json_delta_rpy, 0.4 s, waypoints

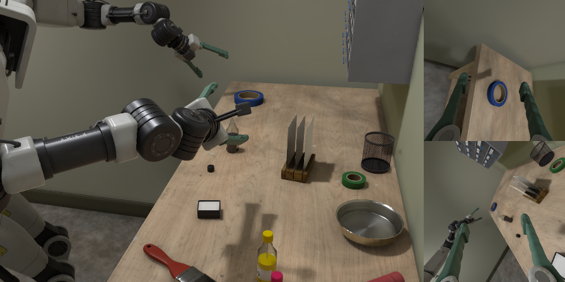R 556 -416 253, 63 74 -26, 32 -54 -78, 124. L 788 284 139, 77 17 -62, 61 -50 62, 124. Camera 202 -1286 670, 30 83 -46, 93 -36 -3

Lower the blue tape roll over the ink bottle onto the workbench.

{"right": {"position": {"x": 0.4, "y": -0.2, "z": -1.1}}, "left": {"position": {"x": 55.0, "y": -51.8, "z": -20.6}, "rotation": {"roll": 20.5, "pitch": 4.2, "yaw": -12.2}}}
